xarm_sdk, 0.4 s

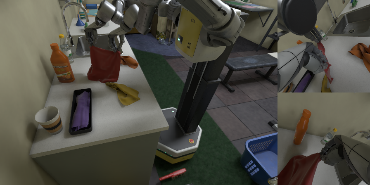R 659 -199 1124, 2 -1 -100, 80 -59 2, 0, tips 19 50 131, 24 62 135, 6 56 134, -11 56 131. L 523 -99 1124, 2 -1 -100, -83 56 -2, 0, tips 18 -47 132, 24 -61 135, 6 -59 134, -11 -56 131. Base. Camera 641 734 1505, -23 -72 -66, -96 28 3
right.set_servo_cartesian([659.3, -199.4, 1124.0, 179.0, -0.1, 53.6])
right.set_gripper_position(0)
right.move_thumb(18.7, 50.1, 131.4)
right.move_index(24.3, 62.2, 134.9)
right.move_middle(6.1, 56.5, 133.6)
right.move_ring(-11.3, 55.6, 131.3)
left.set_servo_cartesian([522.6, -98.6, 1123.7, -178.7, -0.1, -123.9])
left.set_gripper_position(0)
left.move_thumb(18.1, -46.6, 132.0)
left.move_index(24.2, -61.2, 134.6)
left.move_middle(6.1, -58.6, 134.4)
left.move_ring(-11.4, -56.2, 131.1)
base.move(0.0, 0.0, 0.0)

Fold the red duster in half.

right.set_servo_cartesian([639.9, -226.0, 1100.4, 179.1, 0.0, 53.6])
right.set_gripper_position(1)
right.move_thumb(18.8, 57.3, 128.1)
right.move_index(22.9, 53.2, 131.6)
right.move_middle(6.1, 55.9, 133.3)
right.move_ring(-11.4, 55.6, 131.3)
left.set_servo_cartesian([502.8, -124.5, 1099.7, -178.8, -0.1, -123.8])
left.move_thumb(18.0, -56.2, 127.8)
left.move_index(23.1, -54.1, 132.0)
left.move_middle(6.0, -55.9, 133.2)
left.move_ring(-11.4, -56.1, 131.1)
